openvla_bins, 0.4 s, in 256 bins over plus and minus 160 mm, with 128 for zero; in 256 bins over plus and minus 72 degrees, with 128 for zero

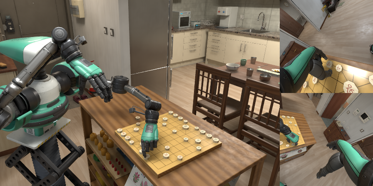R -158 5 808, 2 92 40, 93 13 -34, 96, tips 15 -12 123, 21 106 124, 4 106 125, -13 107 122, -28 104 102. L 31 279 1092, 2 92 39, 22 -39 90, 25, tips 15 -19 124, 15 -75 125, 7 -44 68, -10 -42 59, -21 -39 54. Base. Camera 751, -2 -92 -40

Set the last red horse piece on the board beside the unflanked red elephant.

128 128 128 128 128 128 255 128 128 128 128 128 128 128 128 128 128 128 128 128 128 128 120 94 182 128 119 124 70 128 128 128 128 128 128 128 127 131 128 130 131 128 128 129 128 128 128
